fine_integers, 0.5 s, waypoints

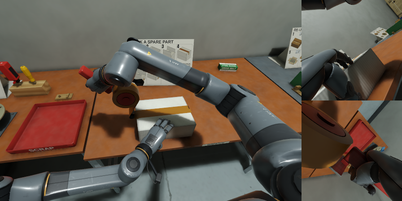R 617 65 1120, 98 10 -18, -19 73 -65, 0, tips 30 73 97, 26 73 115, 6 31 74, -11 24 73. L 416 -158 901, 44 -49 -75, -51 55 -66, 89, tips 17 6 124, 28 -99 125, 6 -100 124, -17 -100 121. Base. Head -14 46. Camera 127 -18 1444, 68 -17 -72, -25 -97 0
61733,6456,112037,-7126,16189,-4507,0,3048,7292,9729,2614,7256,11524,560,3121,7380,-1149,2394,7343,41580,-15845,90082,-9913,25441,-9649,8891,1675,592,12360,2840,-9931,12456,560,-9967,12416,-1732,-9956,12090,0,0,0,-2504,7994

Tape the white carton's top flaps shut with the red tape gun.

62387,12118,107425,-9862,16146,-7233,0,3269,9139,7544,2509,6243,11229,560,3275,7192,-1151,2285,7098,41655,-15737,88712,-10092,25817,-9093,7366,1686,581,12364,2739,-8829,12656,560,-8315,12521,-1722,-9862,12067,-1,0,6,-2500,7993
